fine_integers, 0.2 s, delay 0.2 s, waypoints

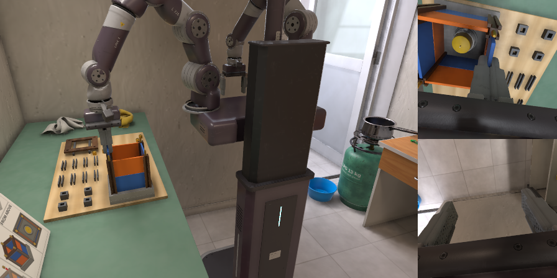R 344 -62 213, 0 0 -100, 0 100 0, 94. L -15 512 177, 0 -1 -100, 0 100 -1, 4. Base. Camera -858 496 563, 86 -31 -41, -34 -94 1
34356,-6224,21338,2,-31405,22,9400,-1459,51216,17737,-6,-31406,120,374,0,0,0

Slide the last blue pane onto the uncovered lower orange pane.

34387,-6219,21333,1,-31406,11,9400,-1459,51216,14737,-7,-31393,83,0,9,-24,-2
